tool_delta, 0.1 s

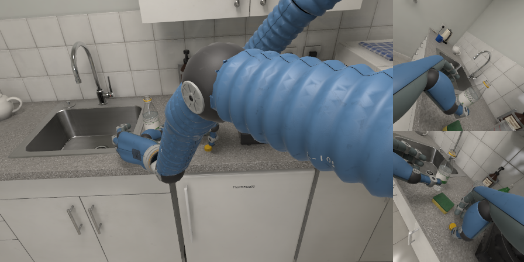R 3 583 846, -1 100 2, -46 -2 89, 48, tips 26 38 198, 42 112 199, 11 112 200, -19 65 107. L -229 531 833, 6 26 96, 100 0 -6, 111, tips 27 -6 199, 37 -143 200, 7 -144 199, -22 -145 194. Camera 648, -3 55 83, 100 6 0

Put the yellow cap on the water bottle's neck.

R500501500500500500501t500500500m501500500r500500500 L500500500500500500501t500500500i500500500m500500500r500500500
